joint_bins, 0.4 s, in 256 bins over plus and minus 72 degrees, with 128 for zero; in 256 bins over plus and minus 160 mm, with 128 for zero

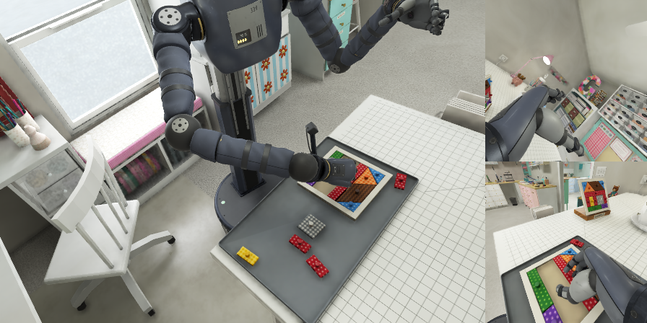R joints 64 25 -82 70 114 -48 -14, 543 24 68, -46 37 -81, 64 76 -1, 16, tips 15 25 124, 15 69 126, 7 44 74, -10 40 66, -21 39 60. L joints 17 21 18 127 74 -54 53, 510 222 433, 31 -95 5, -91 -31 -29, 96, tips 15 12 123, 21 -106 124, 4 -106 125, -13 -107 122, -28 -104 102. Torso joints 847. Camera 957 -444 794, -63 26 -74, 51 85 -14

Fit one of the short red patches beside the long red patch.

136 126 112 137 103 157 179 44 128 128 128 128 128 128 128 128 128 128 128 128 128 128 128 128 128 128 128 128 128 128 255 128 128 128 128 128 128 128 128 128 128 128 128 128 128 128 128
